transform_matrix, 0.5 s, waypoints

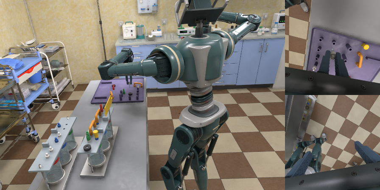R 281 -386 340, 0 0 -100, 0 -100 0, 110. L 489 131 141, 0 0 -100, 61 79 0, 14. Base. Camera -626 875 731, 71 -54 -46, -63 -78 -5
right matrix: 1.000 0.000 0.000 0.281 0.000 -1.000 0.001 -0.386 0.000 -0.001 -1.000 0.340; gripper: 0.110
left matrix: -0.794 0.608 -0.003 0.489 0.608 0.794 0.003 0.131 0.004 0.000 -1.000 0.141; gripper: 0.014
base: 0.000 0.000 0.000

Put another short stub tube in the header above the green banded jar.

right matrix: 1.000 0.000 0.000 0.281 0.000 -1.000 0.000 -0.386 0.000 0.000 -1.000 0.340
left matrix: -0.839 0.544 -0.005 0.417 0.544 0.839 0.001 0.307 0.005 -0.002 -1.000 0.179; gripper: 0.010
